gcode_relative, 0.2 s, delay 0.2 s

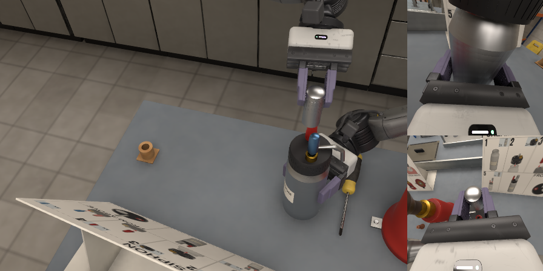R 612 -67 342, 86 13 -50, 15 -99 1, 28. L 605 -59 91, 88 -47 -1, -47 -88 0, 78. Camera 1090 -32 843, -56 -27 -78, -33 94 -9

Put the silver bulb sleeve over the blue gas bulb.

T1 G91 G1 X0.0 Y1.1 Z-1.2 A0.1 B-0.4 C0.2 S17.1
T2 G91 G1 X0.0 Y0.0 Z0.0 A0.0 B0.0 C0.0 S66.0
